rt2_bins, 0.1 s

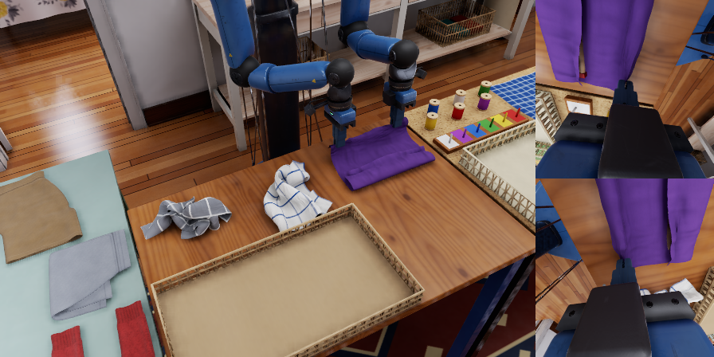R 371 -20 59, 8 0 -100, 100 0 8, 2. L 371 181 59, 7 0 -100, -100 1 -7, 2. Base. Camera 1200 -554 872, -67 24 -70, 40 91 -7

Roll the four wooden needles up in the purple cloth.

0 135 128 135 128 125 128 255 134 128 134 128 126 128 255 128 128 128
